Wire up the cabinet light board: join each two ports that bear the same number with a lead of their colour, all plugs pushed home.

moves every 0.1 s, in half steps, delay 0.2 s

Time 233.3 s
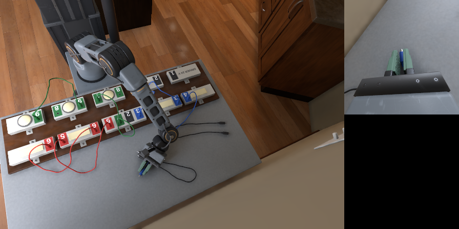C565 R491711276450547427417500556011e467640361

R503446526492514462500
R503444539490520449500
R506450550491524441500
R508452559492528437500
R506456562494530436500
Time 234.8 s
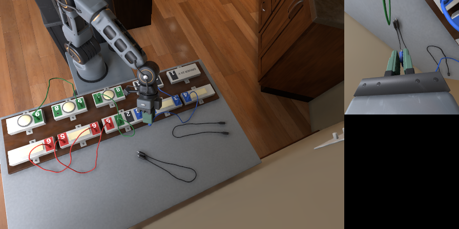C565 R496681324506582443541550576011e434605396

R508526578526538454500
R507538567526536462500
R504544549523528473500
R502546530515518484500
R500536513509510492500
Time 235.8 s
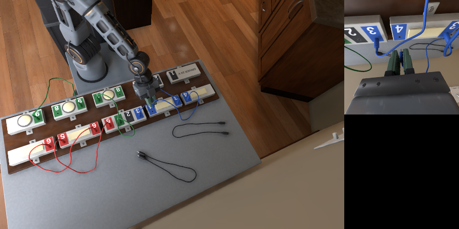C565 R498694347527587459583500555011e425603404

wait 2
R500518500
R498534501
R498534501
R498526501
R500522500
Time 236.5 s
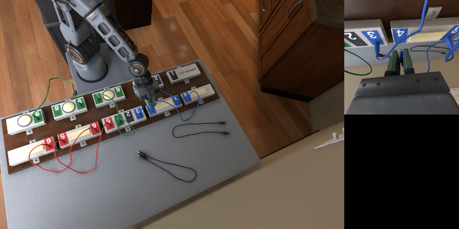C565 R498698347527587459583500555011e427603403

R500518500
R500516500
R500514500
R500510500
hold
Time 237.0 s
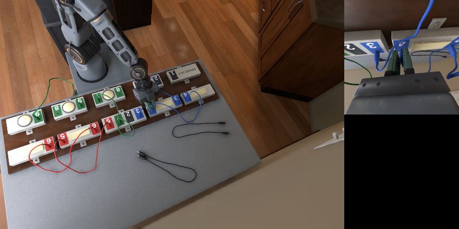C565 R498703347527587458583500555011e431604400

hold
R499510502504508501500
R501512502502514501500
R501514502502518501500
R501514502502516501500
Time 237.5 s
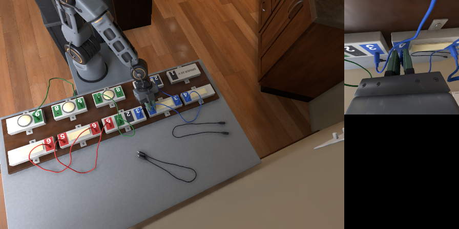C565 R498704347526587458585500553011e432604400

R499514502502502501500
R498514501502488501500
R498514499502482501500
R498516499504484501500
R498516501503490503500
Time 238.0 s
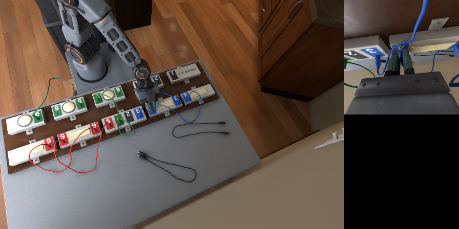C565 R498705347525586456588500548011e433604399

hold
R499516502
hold
R499514502503498503510
R499508502
R499502502
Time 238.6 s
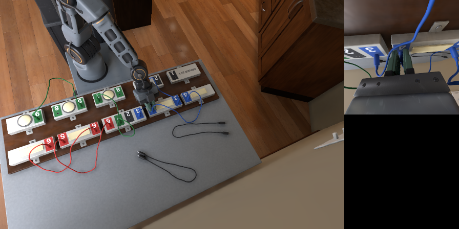C565 R498705347528586457584500555011e432604399

R499500502
R500496500
R498492501
R498486501
R496472505
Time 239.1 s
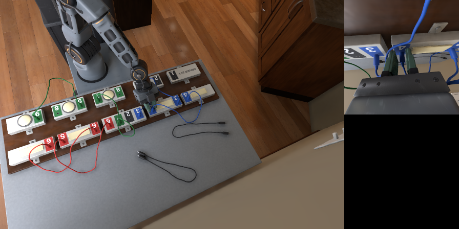C565 R498705347527587459583500556021e432604400

R496458507
R494444498498498501500
R496430484495496503540
R499422462494494507500
R502418438492494512500
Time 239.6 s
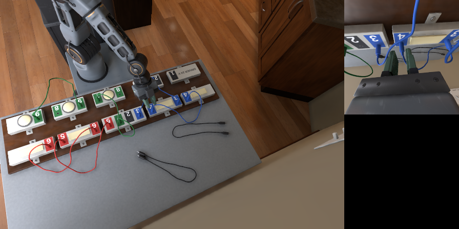C565 R497696348527587458583501556021e425603404

R505428414495494517500
R506446397500492521500
R507472387508490523500
R505496385513490525500
R504524389518486524500
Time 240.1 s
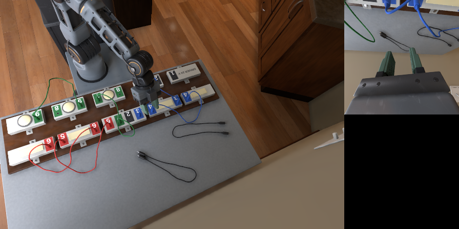C565 R497676329519588457578513561042e427603401

R505546393523482521500
R504566403526476518500
R504580416529472515500
R502586436530472511500
R502584451527474508500
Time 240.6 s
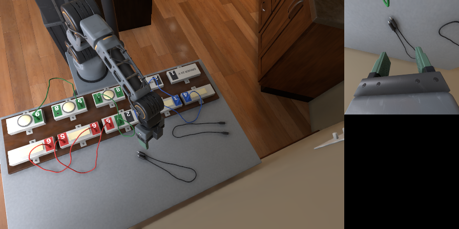C565 R499684300504597477564515575061e445614375

R501564469520480504500
R500540485512486502500
R499516496
R501504498
R500500500500500500500
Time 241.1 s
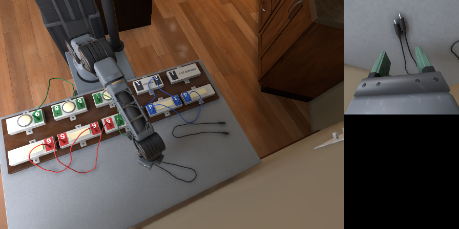C565 R499702288500600500546500589061e453632356

hold
R500500500500500500460
R500500500500500500460
R500500500500500500460
R500500500500500500460
R500500500500500500467
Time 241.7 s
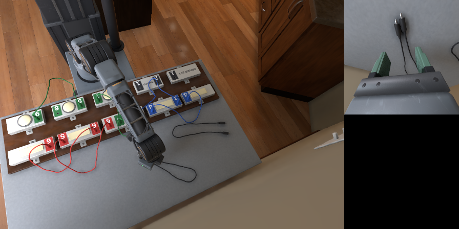C565 R499703288500600500545500589056e454633356

hold
hold
hold
R500502500
R505512497
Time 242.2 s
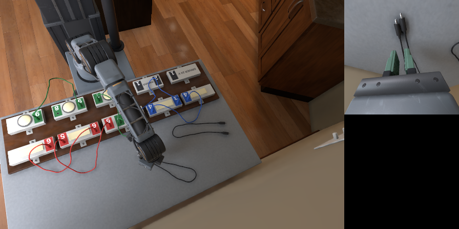C565 R499703288500600500545500589014e454633356

R512524495
R519540491
R522548490
R515544492
R505534497
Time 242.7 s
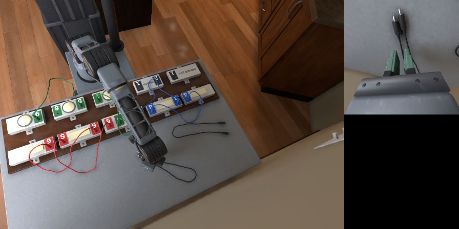C565 R502708287500600500545500589014e456637354

R500522500
R500516500
R500508500
R500508500500500500486
hold
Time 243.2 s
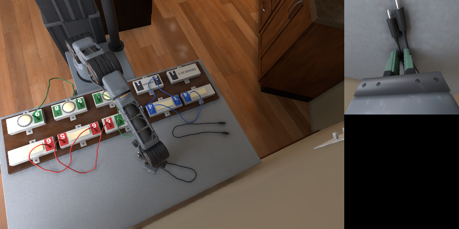C565 R504716286500600500545500589014e458641352

hold
R500508500500500500500
hold
hold
hold
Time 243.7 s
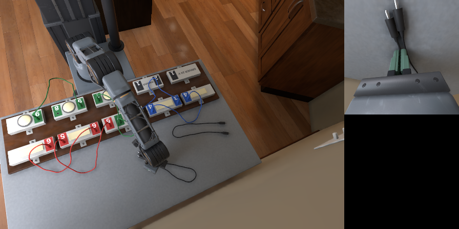C565 R504716286500600500545500589003e458641352

hold
R499502498500498500500
R499494498498494499500
R499478498496482499500
R499462498496468499500
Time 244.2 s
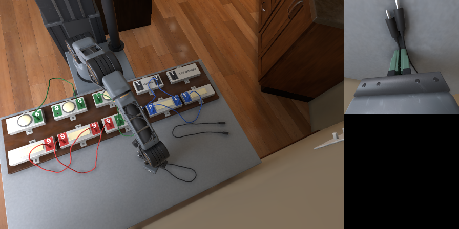C565 R504716286500600501544499590003e458641352

R499452498496450499500
R499450496494438498500
R499454496492432498500
R497466495494430498500
R495486494498430501500
